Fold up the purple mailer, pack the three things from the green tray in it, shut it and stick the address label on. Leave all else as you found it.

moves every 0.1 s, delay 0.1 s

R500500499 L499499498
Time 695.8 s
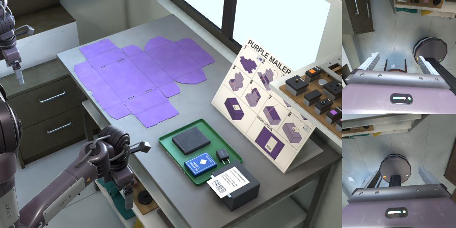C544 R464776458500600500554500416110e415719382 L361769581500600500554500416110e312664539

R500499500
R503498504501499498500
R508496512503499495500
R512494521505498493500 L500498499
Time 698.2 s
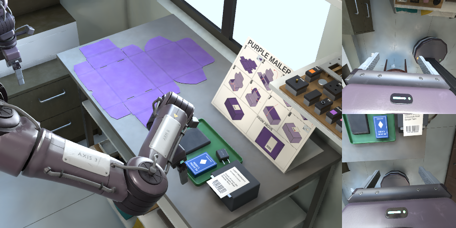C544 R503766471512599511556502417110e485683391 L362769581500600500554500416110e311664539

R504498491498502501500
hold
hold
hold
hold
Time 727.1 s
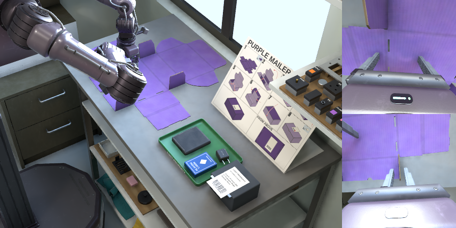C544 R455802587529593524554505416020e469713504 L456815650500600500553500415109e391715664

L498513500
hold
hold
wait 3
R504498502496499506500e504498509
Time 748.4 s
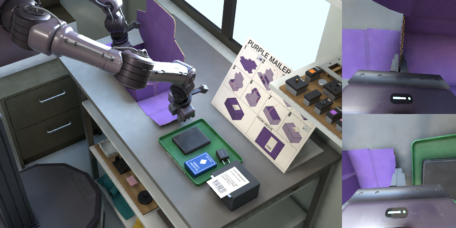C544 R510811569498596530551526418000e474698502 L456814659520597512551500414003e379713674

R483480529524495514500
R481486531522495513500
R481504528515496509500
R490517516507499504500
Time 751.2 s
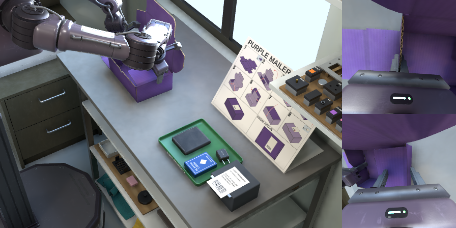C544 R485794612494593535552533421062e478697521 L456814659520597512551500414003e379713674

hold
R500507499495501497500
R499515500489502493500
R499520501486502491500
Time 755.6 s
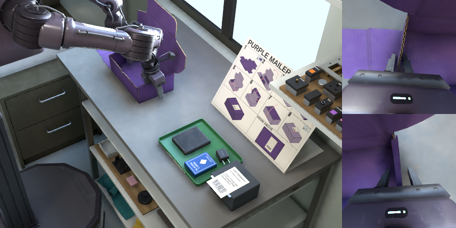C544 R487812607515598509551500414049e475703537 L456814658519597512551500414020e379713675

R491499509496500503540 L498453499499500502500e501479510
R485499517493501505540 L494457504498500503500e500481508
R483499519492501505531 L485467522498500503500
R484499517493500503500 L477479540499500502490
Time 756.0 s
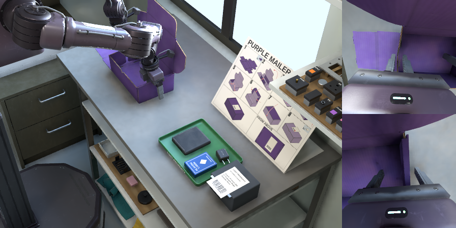C544 R484812610510599503551497414094e472704545 L455795658518598510551500414020e377705679

R488500512 L474494548499500501500
R494502505 L473507548498500501480
R498505500 L474517546498500501500
R500507499 L475524543498500501500e484502504
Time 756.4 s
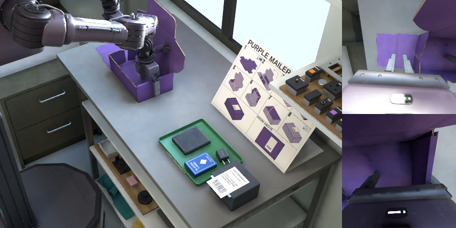C544 R480812616508600497551493414110e468705554 L444792678515598508551499414012e364701686

R500507498 L477532539499500501500e491504501
R500508498 L479537534499500501500
L486537521499500501500
L495532509
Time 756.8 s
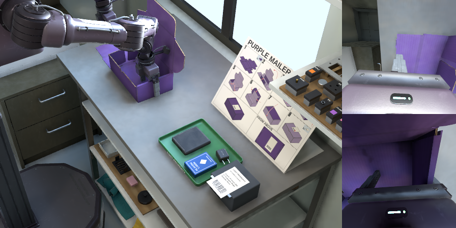C544 R479814616507600498551495414109e467706554 L434805696514599505551498414000e358703687

L499522502
L500511499
L501502497
L502501494
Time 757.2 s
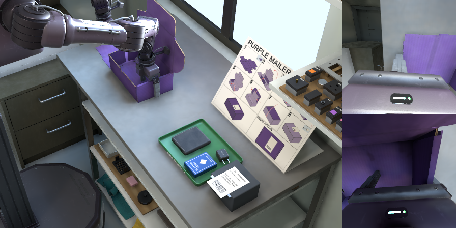C544 R480814616506600499551496414109e467707554 L432815699513599505551498414000e360707685

L504501492
L504500491
L504494491
L505486491498501499500
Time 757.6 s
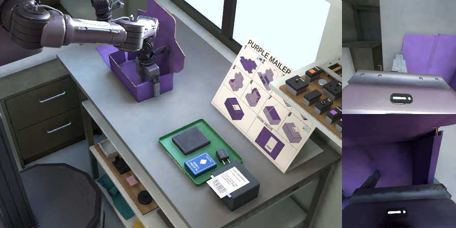C544 R479814616506600499551496414109e467707554 L433815698513599506551499414000e361707685

L506478488497501498500
L508474486496501498500
L510474482495501498500
R500507498498501498500 L510478481495501497500
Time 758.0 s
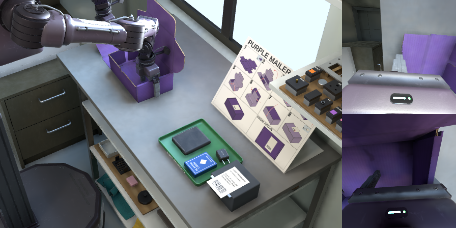C544 R480814616506600499551496414109e468707554 L433808697514599505551497414000e358704687

L503493493495502497500e498496502
L494511508
L492528512497500499500
L495535508497500498500
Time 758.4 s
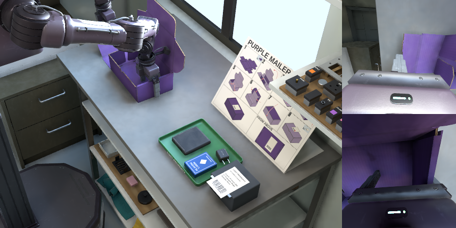C544 R480814616506600499551496414109e467707554 L434804696517599499549491413000e357702687

L501524498497501498500
L506506489496501497500
L508491485491502494500
L510481482485503491500
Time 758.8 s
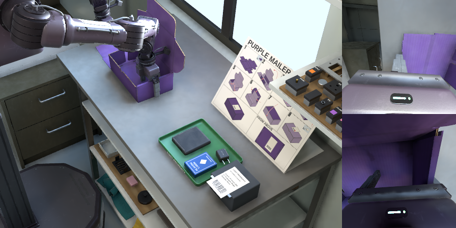C544 R480814616506600499551496414108e468707554 L433814698519598495549486414000e357707686

L513478477479504488500
L516478472476505486500
L518481468476505486500
L519488466477505487500
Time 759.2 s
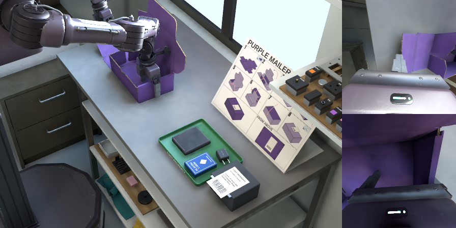C544 R480814616506600499551496414110e468707553 L435805694534589470541457420000e353706687

L517505470484504491500
L511517483493501496500
L509523485502500500500
L505525488509498505500e507506496
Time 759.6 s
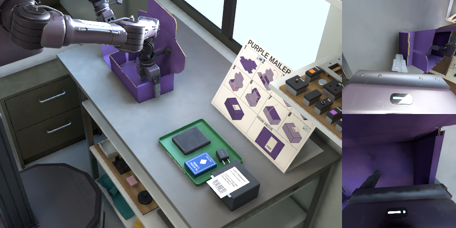C544 R480814616506600499551497414110e468707553 L442806684542575449531435430000e359711683

L505511487508498505500
L507494487505500503500
L506482489507499504500
L507475488510499505540
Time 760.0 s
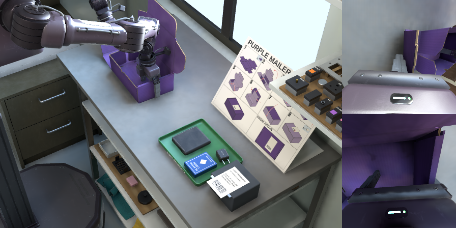C544 R480814616506600499551497414110e468707553 L444811679538582458536445425000e359712683

L509473484509499505540
L511474481507499504540
L511477481503500502540
L510482484499501499540
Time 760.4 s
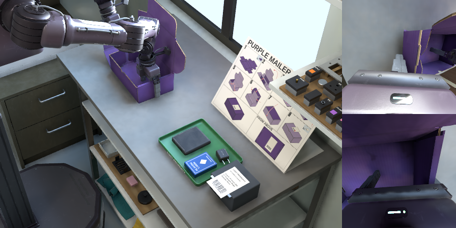C544 R480814616506600499551497414110e468707553 L447800674533590470541458419000e357707686

L508489487497501497540
L506493490496501497533
L506495491
L506496490
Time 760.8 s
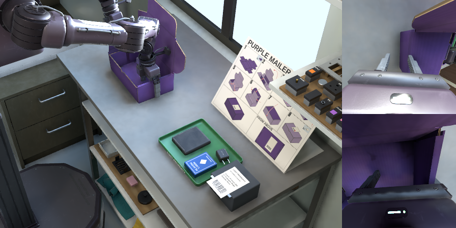C544 R480814616506600499551497414110e468707553 L451795668534588467539454420058e357706686

L504497493
hold
hold
hold
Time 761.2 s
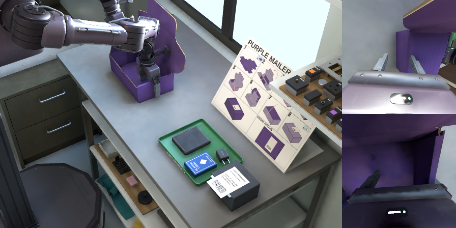C544 R480814616506600499551497414110e468707554 L452794666534588466539454420062e359707686

L507499488
L514499477502499501500
L517500469508498505500e528501492
L517502468512498507500e536498489
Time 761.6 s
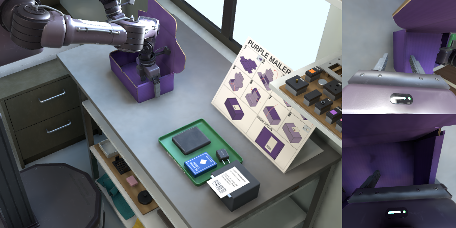C544 R480814616506600499551497414110e468707553 L455793662534588467540455420061e361708685

L512502478509499505500e527500490
L504502492
hold
hold
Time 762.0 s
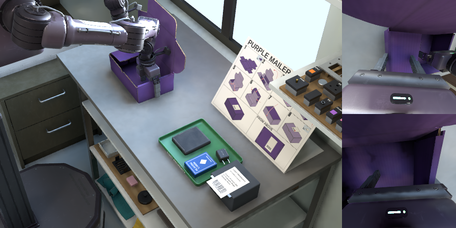C544 R480814616506600500551497414110e468707554 L460794653528594479544468416062e371707682

L499501500
hold
L499505500504500503500
L499513499510499506500
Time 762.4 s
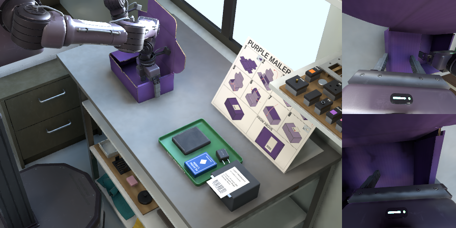C544 R480814616506600500551497414110e468707553 L460794653528594479544468416062e371707682

L499519498514498508500
L499522499514497509500
L498520503513498508500
L495516508511499506500
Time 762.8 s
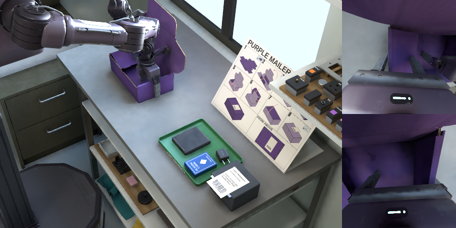C544 R480814616506600500551497414110e468707554 L460801653518598496549487414062e380709676

L493513511508499501496
L493513513507499495500
L495512511506500492492
L498510506505500491500
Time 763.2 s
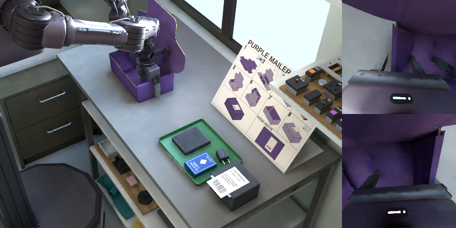C544 R480814616506600500551497414110e468707554 L458808657516598510551500414062e381711674

L500507503504500494500
hold
L500501500500500499500
L500500500
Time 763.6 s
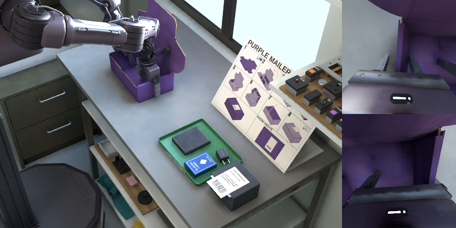C544 R480814616506600500551497414110e468707554 L457811658525596515551500414055e377712676

L499500500500500500480
hold
L499499500
hold
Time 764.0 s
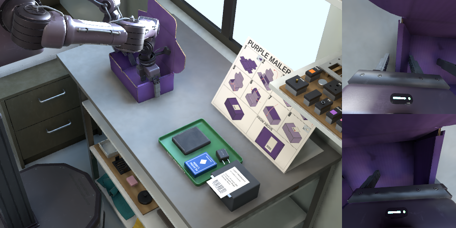C544 R480814616506600500551497414110e468707554 L458811658525596515551500414055e377712676

hold
hold
L499500503500500500465
L499499503
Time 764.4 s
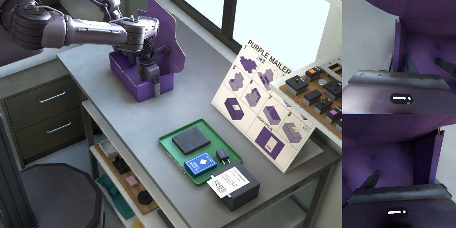C544 R480814617506600500551497414110e467707554 L458810658526596514551499414036e377712676

L498499503
L499499501502500501500
hold
hold
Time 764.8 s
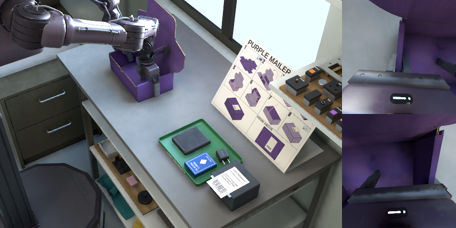C544 R480814617506600499551496414110e467707554 L457810659525596515552500414009e376712676

hold
L502506496500501499497
L502511496
L502515496
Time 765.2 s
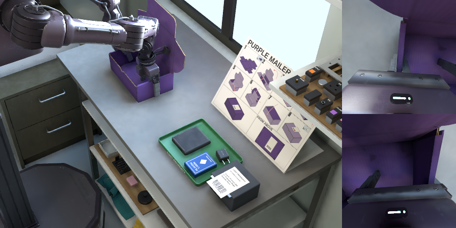C544 R480814617506600499551496414110e467707554 L457810659525596515551500414009e377712676

L502516495499501500506e506504494
L501514495
L501513495
L501514495
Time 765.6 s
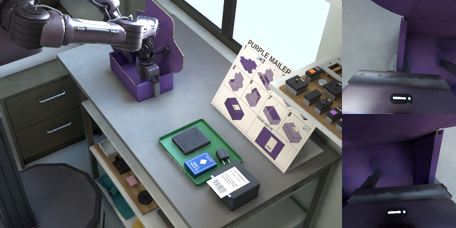C544 R480814617506600499550496414110e467707554 L457813660525596516551501414010e378712675

L501515495
L502517495
L502518495
hold
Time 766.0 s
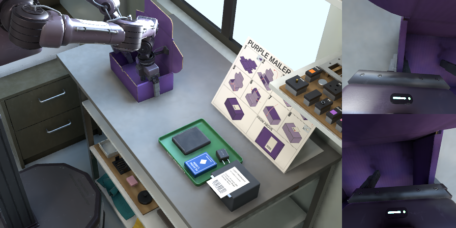C544 R480814617507600500550496414110e467707555 L457813659525596515551501414010e378713675

hold
L502517496500501499500
hold
hold
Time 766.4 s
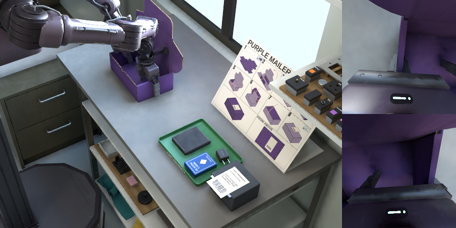C544 R480814617507600500550496414110e467707555 L457813659524596515551501414010e378713675

R500497496498499500500 L501507497500501499523
R500486495500499501500e509489492 L500498499
R501469496502500502500e514481486 L499490499499500500500
R499457494502500503500e515477483 L497481497499500501500
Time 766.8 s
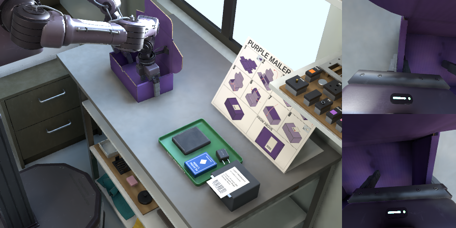C544 R480813616506600499551497414110e469705552 L457813659523596514551501414010e378713675

R497457492 L494468495497500505500
R498462489 L492460495495500509500e511482502
R505466477 L492461498496500507500e506482504
R514469463 L492466500498502502500e497485508
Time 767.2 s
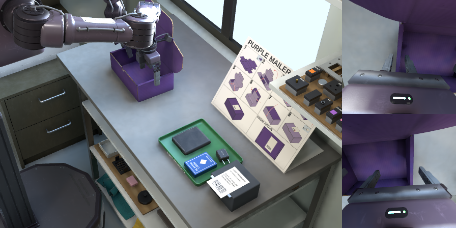C544 R480794613503600502551500414110e475696544 L455801658516598510551500414033e379707678

R520480453 L490469502499514499500
R523492448 L489469504499526497500
R525498447500499501500 L488470507499532497500
R526499448499498501497e499492461 L488471510499534497500
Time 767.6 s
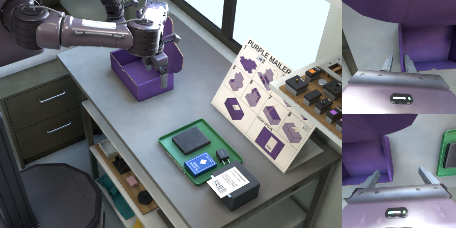C544 R488785594503600502551500414110e479690524 L451786660517598504532498405033e372700684

R528501449 L488473513499534496500
R531502450499499501500 L487475515499534496500
R531503450500499501500 L486476516499534497500
R532504450500499500500 L487476516499534497503
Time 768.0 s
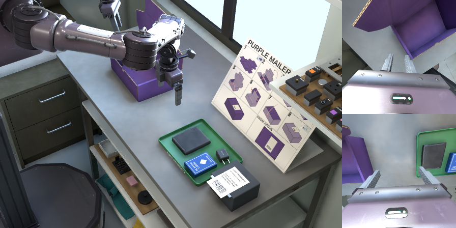C544 R499785574502600501553500415110e478687506 L446775664522597494487497401033e360693689

R531509451499498500500e495498484 L489479513499534496500e491485504
R529513455499498501500e497498492 L491484510499534496500
R523517464e499505498 L492489507499534497500
R515521475499499500500 L494493504499532497500
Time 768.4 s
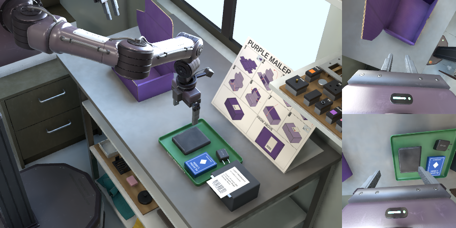C544 R515789550500600501555500417107e475686497 L441765671520596480433498425036e354686691

R508518485 L497497501500520498500
R503511492
R500504497
L498499500
